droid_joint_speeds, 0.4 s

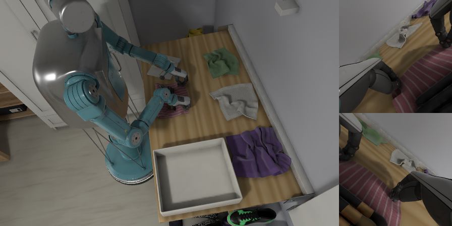R joints 20 12 -52 91 -12 -68 66, 437 -52 795, 4 9 -100, 99 -12 3, 0, tips 15 50 124, 23 49 125, 5 46 124. L joints 18 22 -42 92 6 -54 41, 460 122 793, 1 -9 -100, -99 12 -3, 0, tips 13 -47 122, 20 -52 124, 4 -49 123. Torso joints 390. Base. Camera 328 -797 1915, 1 55 -84, 98 -18 -11

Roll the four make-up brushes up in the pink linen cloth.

[0.00, 0.02, 0.01, 0.08, 0.01, -0.06, -0.02, 1.00, -0.003, -0.018, 0.013, -0.001, 0.012, 0.008, -0.002, 0.008, 0.004, 0.00, 0.02, 0.01, 0.08, 0.01, -0.06, 0.00, 1.00, -0.001, 0.017, 0.012, 0.000, -0.009, 0.005, 0.001, -0.005, 0.004, 0.000, 0.000, 0.000, 0.000]
